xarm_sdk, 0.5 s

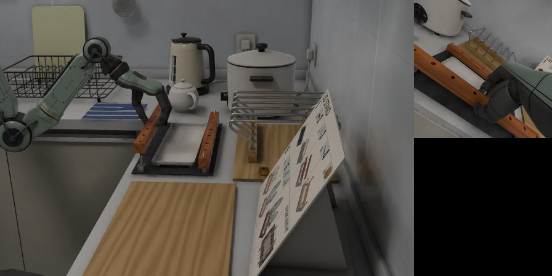R 592 -34 88, 11 -3 -99, 96 -25 11, 22, tips 20 35 149, 27 76 150, 5 77 149, -16 77 145. Base. Camera 467 -1538 583, 18 92 -35, 98 -19 -1
arm.set_servo_cartesian([592.4, -34.2, 87.6, 173.7, -0.1, 75.3])
arm.set_gripper_position(166)
arm.move_thumb(19.7, 35.0, 148.6)
arm.move_index(27.1, 76.4, 150.0)
arm.move_middle(4.8, 76.7, 149.4)
arm.move_ring(-16.3, 76.8, 145.0)
base.move(0.0, 0.0, 0.0)

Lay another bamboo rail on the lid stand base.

arm.set_servo_cartesian([591.9, -34.1, 79.3, 173.8, -0.1, 75.2])
arm.set_gripper_position(53)
arm.move_thumb(20.1, 60.0, 140.5)
arm.move_index(27.1, 60.9, 145.2)
arm.move_middle(5.3, 70.2, 147.2)
arm.move_ring(-15.9, 74.8, 144.7)
